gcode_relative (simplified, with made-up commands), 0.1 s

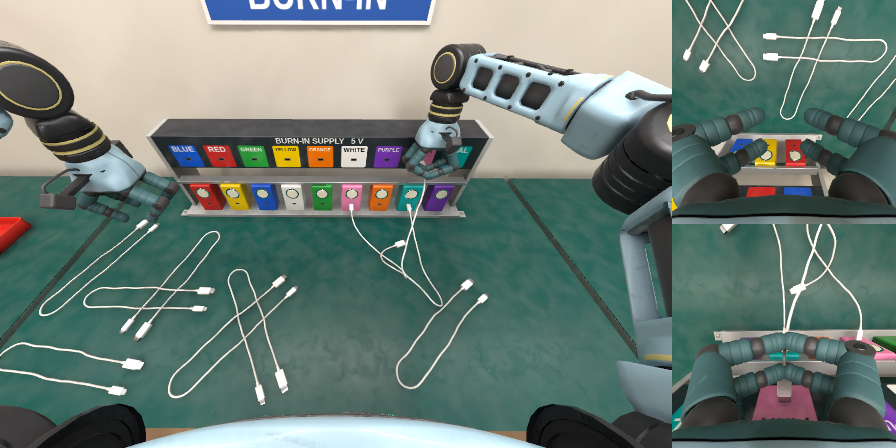R 560 -214 177, -17 0 -99, 1 100 0, 0, tips 19 -4 108, 19 5 109, -19 5 109, -19 -5 109. L 406 346 213, 0 0 -100, 0 100 0, 33, tips 19 25 110, 19 -25 110, -19 -25 110, -19 25 110. Base. Head 0 50. Camera 130 1 521, 64 0 -77, 0 -100 0

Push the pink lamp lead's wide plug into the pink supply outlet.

T1 G91 G1 X2.6 Y0.1 Z1.1
T2 G91 G1 X0.0 Y0.0 Z0.0 A0.0 B0.0 C0.0 S33.6
